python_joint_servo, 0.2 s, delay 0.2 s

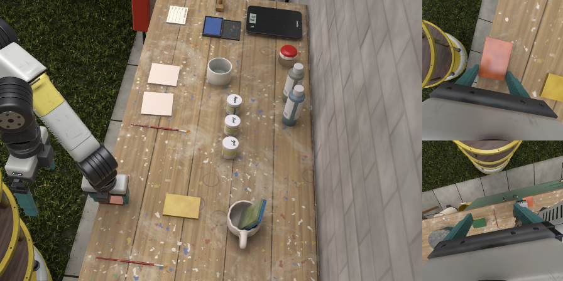R joints -17 8 0 94 -9 80 19, 506 -85 295, 0 0 -100, 0 100 0, 110. L joints -12 39 6 98 -33 55 -48, 601 77 14, -1 26 -97, 100 5 0, 73. Camera 861 -637 1211, 0 63 -78, 99 10 7
right.servo_j([-0.289, 0.139, 0.005, 1.646, -0.157, 1.404, 0.325])
right.gripper.move(0.110)
left.servo_j([-0.217, 0.686, 0.100, 1.714, -0.571, 0.964, -0.840])
left.gripper.move(0.073)

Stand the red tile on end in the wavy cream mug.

left.servo_j([-0.217, 0.682, 0.102, 1.709, -0.567, 0.974, -0.844])
left.gripper.move(0.060)
